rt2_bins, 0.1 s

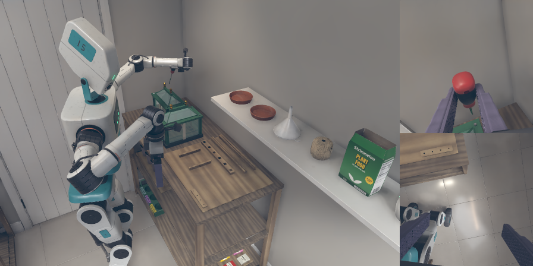R 320 -349 342, 0 0 -100, 0 -100 0, 128. L 467 697 352, -26 87 -42, 96 20 -18, 33. Base. Camera 340 -1297 1159, 12 82 -56, 99 -15 0

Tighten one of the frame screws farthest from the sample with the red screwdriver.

0 128 128 128 128 128 128 0 124 133 127 121 120 136 255 128 128 128
